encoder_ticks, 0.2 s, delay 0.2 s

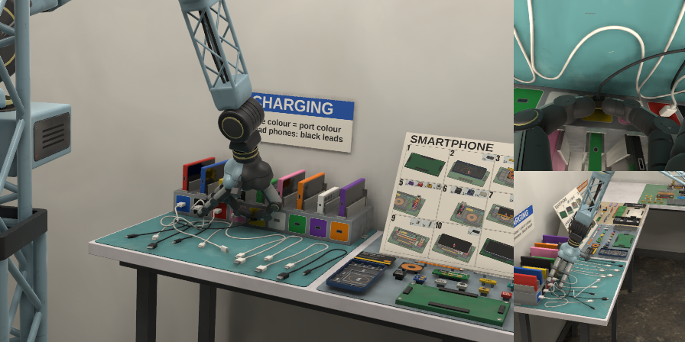R joints 23 58 -9 98 -92 -12 -7, 757 -359 36, 39 -10 -91, 24 97 0, 8, tips 0 -18 159, 30 127 155, 0 13 161, -30 127 155. Torso joints 645. Camera -938 -542 495, 97 10 -20, 12 -99 5
2308,2712,1948,3159,1000,1907,1965,8,0,-18,159,30,127,155,0,13,161,-30,127,155,645

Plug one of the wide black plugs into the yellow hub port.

2270,2722,1896,3141,909,1867,2087,0,0,-7,151,30,126,155,0,-4,151,-30,127,155,645
